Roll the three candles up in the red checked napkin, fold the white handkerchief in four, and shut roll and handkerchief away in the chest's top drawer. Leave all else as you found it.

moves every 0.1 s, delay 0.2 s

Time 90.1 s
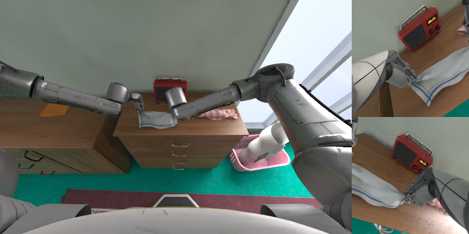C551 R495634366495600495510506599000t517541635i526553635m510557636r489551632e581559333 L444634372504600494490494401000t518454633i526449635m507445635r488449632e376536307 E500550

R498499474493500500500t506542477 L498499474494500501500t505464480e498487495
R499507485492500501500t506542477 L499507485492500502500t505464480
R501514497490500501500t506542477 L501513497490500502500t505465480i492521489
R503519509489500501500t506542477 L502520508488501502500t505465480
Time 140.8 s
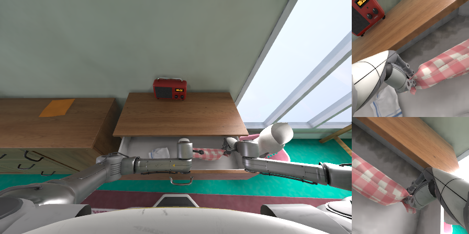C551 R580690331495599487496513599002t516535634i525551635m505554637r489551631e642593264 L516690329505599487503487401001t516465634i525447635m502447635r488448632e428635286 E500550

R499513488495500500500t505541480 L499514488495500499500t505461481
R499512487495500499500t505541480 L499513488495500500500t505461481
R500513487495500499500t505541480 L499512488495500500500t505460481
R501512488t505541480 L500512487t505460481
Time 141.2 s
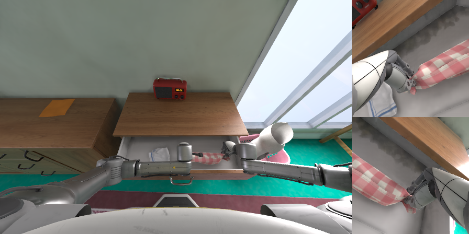C551 R580696326495598479497521598002t516535634i525551635m505554637r489551631e641595265 L516696325506598480503479402001t516465634i525447635m502447635r488448632e429637283 E500550

R500510488498500500500t505541480 L500511488498500500500t505460481
R499508489t505541480 L499509489t505460481e499501499
R499507492t505541480 L499507492t505460481
R499505494t505541480 L499505495t505460481
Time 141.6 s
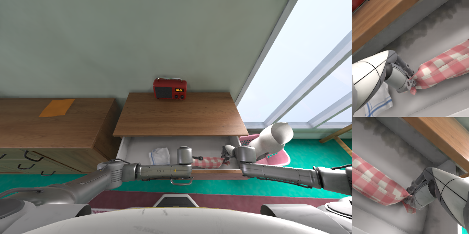C551 R580700322496597476497524597002t516535634i525551635m505554636r489551631e641597264 L516701320506597476503476403001t516465634i525447635m502447635r488448632e429638281 E500550

Rt505541480 Lt505460481
Rt505541480 Lt505460481
Rt505541480 Lt505460481
Rt505541480 Lt505460481
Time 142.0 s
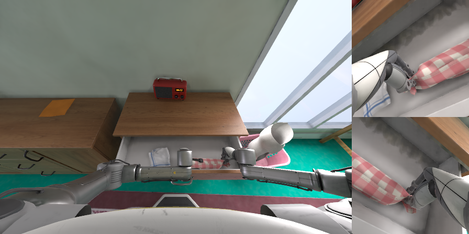C551 R580701320496597476497524597002t516535634i525551635m505554636r489551631e641598262 L516702319506597476503476403001t516465634i525447635m502447635r488448632e429638281 E500550

Rt505541480 Lt505460481
R500501499t505541480 Lt505460481
Rt505539482i494480489m500486492r500501500 Lt504462483i493521489r500499500
Rt502525491i498495497m501499497r500510501 Lt502477491i498507496m504500498r500495500
Rt499499499i501518502m500516500r500525501 Lt498502499i501482502m504481501r499477501
Rt497482500i501526501m500526499r500527500 Lt497518501i500470501m503473500r499472500
Rt496477501i500527499m499522499r500517499 Lt496522501i499473499m501477499r501478499
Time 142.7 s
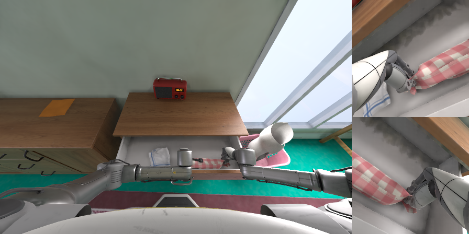C551 R580702320496597476497524597003t516537634i525555635m507558636r489558632e641598262 L516702319506597476503476403003t516464633i526445636m504443635r488443632e429638281 E500550

Rt497484501i499518499m499515499r500510499 Li498484498m501486499r501489499
Rt499496500i499507500m499505500 Lt499504500i499495499m500495500
R499500499
Li500501500
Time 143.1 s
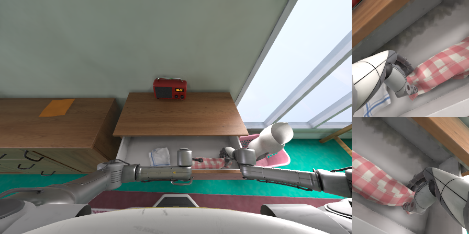C551 R580702320496597476497524597051t513517634i525584635m506583635r489582631e641598262 L516702319506597476503476403051t513483634i525416635m507416635r489417631e429638281 E500550

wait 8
R499499500 L499500499
R499497500 L499498499
R499493499 L499493499
R499488499e505487504 L499487499
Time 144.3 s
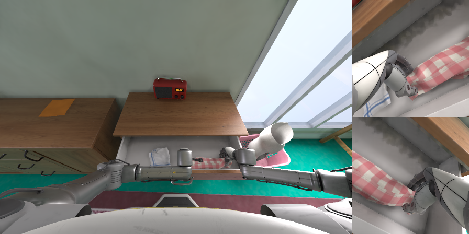C551 R580701320496597476497524597050t513518634i525584636m506584636r489584631e641597263 L516701318506597476503476403050t513483634i525416635m506416635r488416631e429638281 E500550

R500480499e508481505 L499480499
R500473499 L499474500
R499466499 L499467500
R499460500 L500461499e499492512
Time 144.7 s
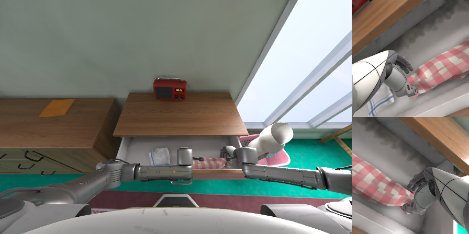C551 R580694320496597476497524597050t513518634i525584636m506584636r489584631e644591263 L516694318506597476503476403050t513482634i525416635m506416635r488416631e428637282 E500550

R499456499 L500456499
R500453500500500500500 L500453498500501500500
R503453502501500500500 L502456494502501500500
R507453507503500500500e510458499 L506461489505500500500e513496510
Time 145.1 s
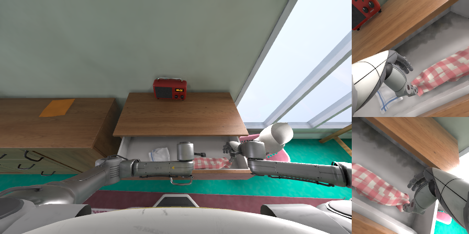C551 R580677320496597476497523597050t513518634i525584636m506584636r489584631e648578263 L516677318506597477503476403050t513482634i525416635m506416635r488416631e428635286 E500550

R513456511505500500500 L511469481509500501500e518498507
R518459517507500500500 L516478473513500501500e523501501
R523461521509500501500 L521486466516500501500e527504496
R526464523510500501500 L522491463518501501500e531504494
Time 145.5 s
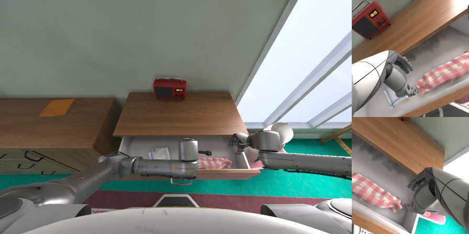C551 R585657324496598482497518598050t513518634i525584636m506584636r489584631e652562260 L520661313506599486503486401050t513482634i525416635m506416635r488416631e434635288 E500550

R524469521509500500500 L521496462519501501500e531514476
R519475517508501500500 L520500463519500500500e528520460
R512483512506501500500 L517505465519500500500e524517461
R507490507 L516508466519500500500e520512466
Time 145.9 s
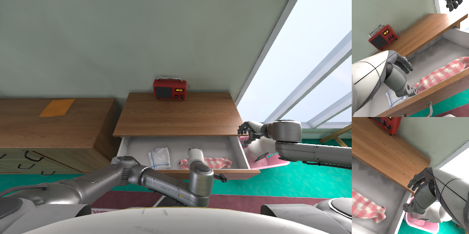C551 R595642335495600495497504600050t513518634i525584636m506584636r489584631e653549255 L528657300505599513502513401050t513482634i525416635m506416635r488416631e445640278 E500550

R503495503 L515510467519501500500e517511464
R500499500501500500500 L514510469518501500500e514510462
L512510472517500500500e512508465
L510509477514500500500e510505472
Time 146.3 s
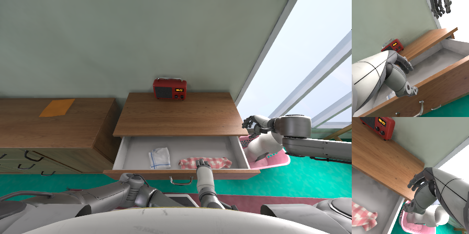C551 R598638338495600499497501600050t513518634i525584636m506584636r489584631e653547254 L535660287504591541502540409050t513482634i525416635m506416635r488416631e452645263 E500550

L507507483509501500500e507503480
L504505490505501500500e504502487
L501503495e502501494
Le502500498
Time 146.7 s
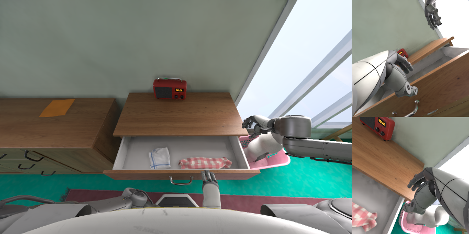C551 R598638338494600500497500600050t513518634i525584636m506584636r489584631e653547255 L540663279504582557501557418050t513482634i525416635m506416635r488416631e455647253 E500550

R499500499
hold
L499503500
L499508500501500500500e500501495
L499516499e497503487
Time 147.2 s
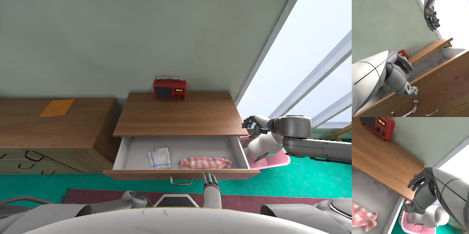C551 R598638338494600500497500600050t513518634i525584636m506584636r489584631e653547255 L540663279504582557501557418050t513482634i525416635m506416635r488416631e455647253 E500550

L499526499e495504478
R499500499 L499534499e494504472
L499539499500500499500e496503470
L499540499e498502470
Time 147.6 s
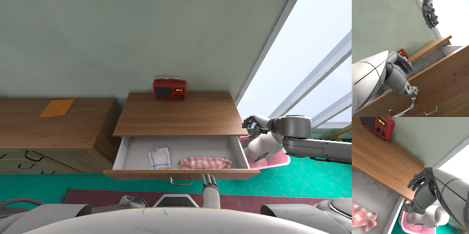C551 R598638338494600500497500600050t513518634i525584636m506584636r489584631e653547255 L540671279503582558501558418050t513482634i525416635m506416635r488416631e452649244 E500550

L499539500e501501473
L499536501e504500478
L500529503
L499521506
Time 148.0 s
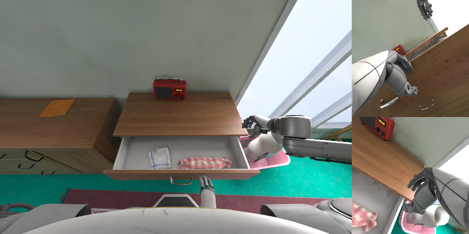C551 R598638338494600500497500600050t513518634i525584636m506584636r489584631e653547255 L540687279503582558502558418050t513482634i525416635m506416635r488416631e453649233 E500550

L499513510
L499507513
L499503515
L499502520
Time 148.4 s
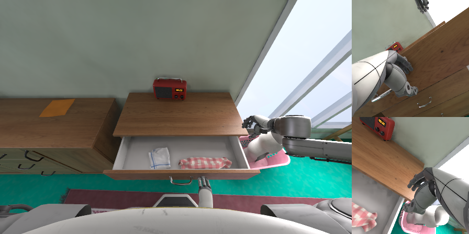C551 R598638338495600500497500600050t513518634i525584636m506584636r489584631e653547255 L540695283504582558502558418049t513482634i525416635m506418635r488416631e454649234 E500550

L499502525
L498502530m500494502e500499523
L498502533m501493502e500499526
L498502535m500492502e500499523
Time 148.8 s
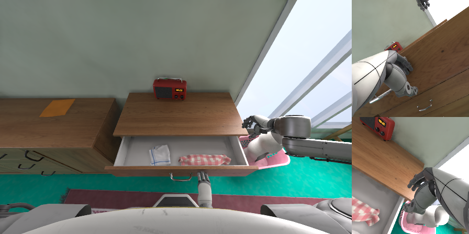C551 R598638339494600500497500600050t513518634i525584636m506584636r489584631e653547255 L540695291504581558502558419048t513482634i525416635m506421634r488416631e454649241 E500550

L498501536m500493501e501498521
L498501535m500493501e501497521
L498501535e501496526
L498500535e501495532
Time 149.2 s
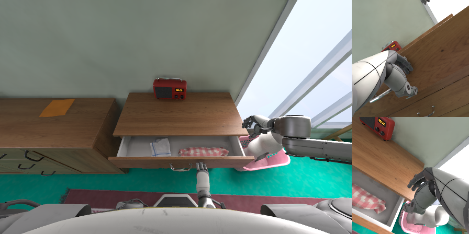C551 R598638338495600500497500600050t513518634i525584636m506584636r489584631e653547255 L539696305504581558502558419049t513482634i525416635m507418636r488416631e454648249 E500550

L498500536e501493535
L498500536m499493500e502491534
L497500535e503491530
L498500533e503491529
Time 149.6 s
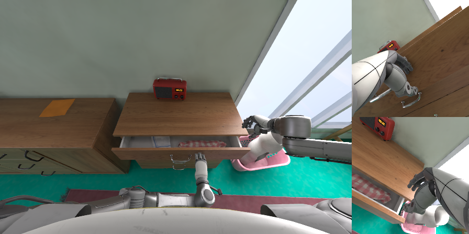C551 R598638338494600500497500600050t513518634i525584636m506584636r489584631e653547255 L539696320504581558502558418049t513482634i525416635m507417636r488416631e454645262 E500550

L498500529e503491527
L498500525500499500500e503492521
L498500521e503493516
L498500517e502493516
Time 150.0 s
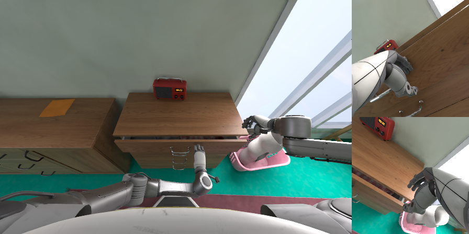C551 R598638338495600500497500600050t513518634i525584636m506584636r489584631e653547254 L539696333504581558502558418050t513482634i525416635m507416635r488416631e455641272 E500550

L498500513e501493515
L498500508e501494511
L499500504m499495501
Lm500501500
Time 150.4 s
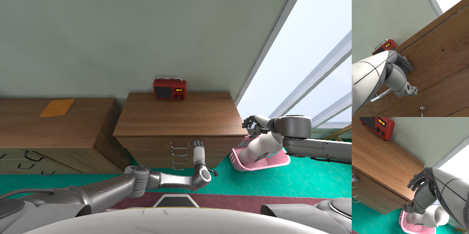C551 R598638338495600500497500600050t513518634i525584636m506584636r489584631e653547254 L538695339504581558502558419051t513482634i525416635m506414635r488416631e456639277 E500550

Lm500505500
hold
hold
hold
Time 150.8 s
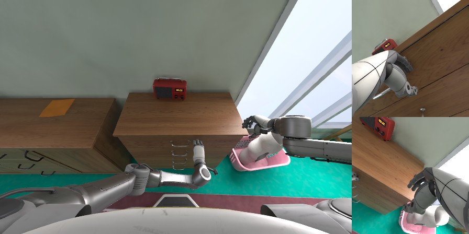C551 R598638338495600500497500600050t513518634i525584636m506584636r489584631e653547254 L538695340503582558502558418051t513482634i525416635m506414636r488416631e456639278 E500550

L499501500
L499501501
L499500502
L499500503
L499501504
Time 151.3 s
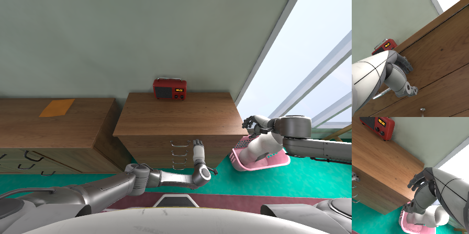C551 R598638338494600500497500600050t513518634i525584636m506584636r489584631e653547254 L538696340503582558502558418050t513482634i525416635m506416636r488416631e456639278 E500550

L499501505
L500500504
L499500504
L499501505m501499500
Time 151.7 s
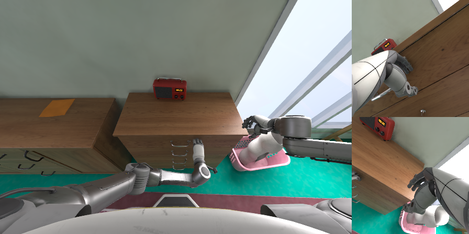C551 R598638338495600500497500600050t513518634i525584636m506584636r489584631e653547254 L538696342503582558502558418050t513482634i525416635m506416636r488416631e457638279 E500550

L499501506m501498500
L499502507
L499502499m501493501
Lm501490502
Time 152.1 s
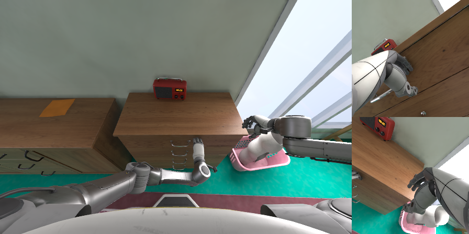C551 R598638338495600500497500600050t513518634i525584636m506584636r489584631e653547255 L538695344504581559503558419047t513483634i525416635m506422634r488416631e457638280 E500550

Lm501491502
Lm501492501
hold
Lm501492501
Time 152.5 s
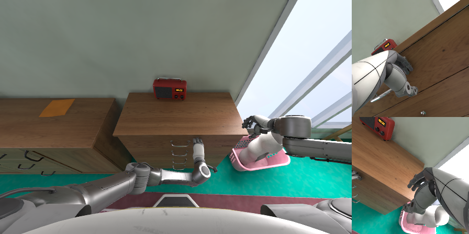C551 R598638338494600500497500600050t513518634i525584636m506584636r489584631e653547254 L538695343504581558503558419049t513482634i525416635m507419635r488416631e457638279 E500550

L499501500m501492501
L499500496m501491501
L499499491
L499497485m500495500
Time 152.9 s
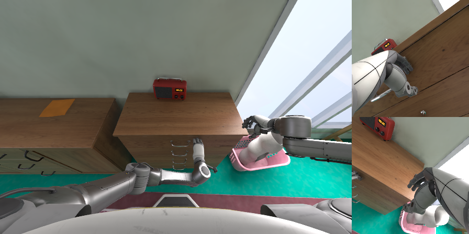C551 R598638338495600500497500600050t513518634i525584636m506584636r489584631e653547254 L538695342504581558503558419051t513482634i525416635m507415636r488416631e457638278 E500550

L499494479499500500500m499502500
L498490475498500500500m499506500
L497485475496500500500
L495478478494500500500e485502499
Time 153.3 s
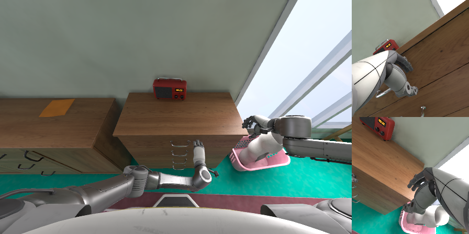C551 R598638338494600500497500600050t513518634i525584636m506584636r489584631e653547254 L538692334504582557502556418052t513482634i525416635m507413636r488416631e454640275 E500550

L493471480492500500500e484501502
L492466483490500500500e485501501
L492463484488500500500e489501500
L491462484488500500500e493501500
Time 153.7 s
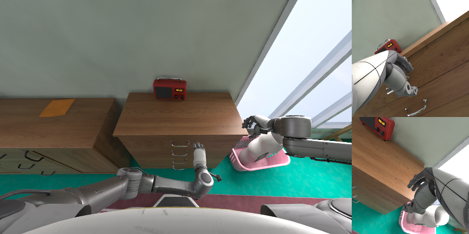C551 R598638338494600500497500600050t513518634i525584636m506584636r489584631e653547254 L536681325504589546502546411050t513482634i525416635m507416636r488416631e446642274 E500550

L491464484489500500500e497501499
L492469486490500501500e501500499
L494476489492500501500e505500499
L496483492495500500500e505500500
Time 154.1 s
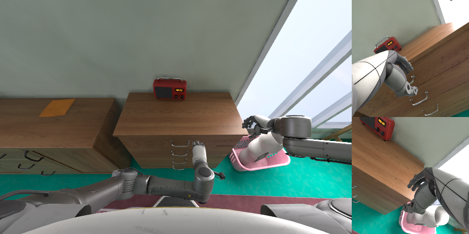C551 R598638338494600500497500600050t513518634i525584636m506584636r489584631e653547254 L532666318505595531502531405050t513482634i525416635m507416636r488416631e444642274 E500550

L497490495497500500500
hold
L499500499
hold
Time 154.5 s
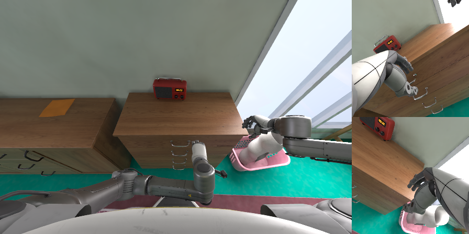C551 R598638338494600500497500600050t513518634i525584636m506584636r489584631e653547254 L531660316505597525502525403050t513482634i525416635m507416636r488416631e444642273 E500550

hold
hold
hold
hold
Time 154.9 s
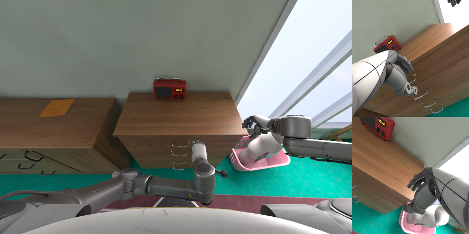C551 R598638338494600500497500600050t513518634i525584636m506584636r489584631e653547254 L531660316505597525502525403050t513482634i525416635m507416636r488416631e444642273 E500550

hold
hold
hold
hold
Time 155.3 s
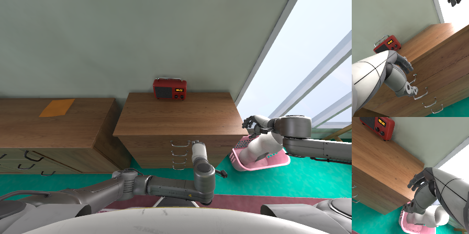C551 R598638338495600500497500600050t513518634i525584636m506584636r489584631e653547254 L531660316505597525502525403050t513482634i525416635m507416636r488416631e444642273 E500550

done
